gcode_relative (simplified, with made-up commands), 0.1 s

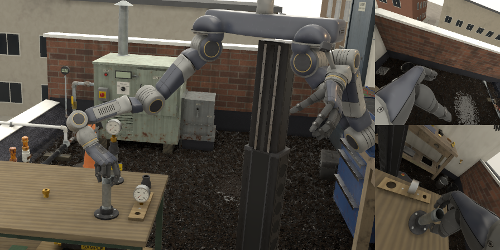R 499 -328 135, 0 0 -100, -23 97 0, 40, tips 15 19 125, 24 74 125, 6 74 126, -10 40 66, -21 39 60. L 421 344 489, 51 -56 -66, -60 -78 20, 96, tips 15 12 123, 21 -106 124, 4 -106 125, -13 -107 122, -28 -104 102. Base. Camera 1568 770 803, -78 -55 -28, -59 81 5

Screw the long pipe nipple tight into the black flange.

T1 G91 G1 X0.0 Y0.0 Z0.0 A0.0 B0.0 C0.0 S28.7
T2 G91 G1 X0.3 Y0.0 Z-0.1
